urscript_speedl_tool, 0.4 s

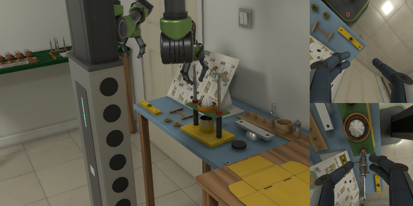R 138 503 1509, 3 100 2, -92 4 -39, 33, tips 0 -25 146, 12 25 146, -12 25 146. L -133 452 1803, 0 100 0, -91 0 41, 49, tips 0 33 145, 12 -32 146, -12 -32 146. Base. Camera 732, -2 37 93, 100 7 0

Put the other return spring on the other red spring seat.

speedl(in_tool([-0.002, -0.001, -0.073, 0.00, 0.00, 0.00]), a=5) # right
rq_move(187) # right
set_thumb([0.000, 0.000, 0.000]) # right
set_index([0.000, 0.000, 0.003]) # right
set_middle([0.000, 0.000, 0.000]) # right
speedl(in_tool([0.000, 0.000, 0.000, 0.00, 0.00, 0.00]), a=5) # left
rq_move(157) # left
set_thumb([0.000, 0.000, 0.000]) # left
set_index([0.000, 0.000, 0.000]) # left
set_middle([0.000, 0.000, 0.000]) # left
set_base([0.000, 0.000, 0.000])
